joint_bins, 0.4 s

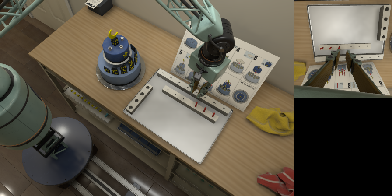R joints 53 50 89 1 43 136, 551 -686 153, -1 3 -100, 18 98 3, 24. Torso joints 219. Base. Camera 18 -824 1044, 37 30 -88, 58 -81 -3

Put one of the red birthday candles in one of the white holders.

130 137 121 127 126 127 35 128 128 128 128
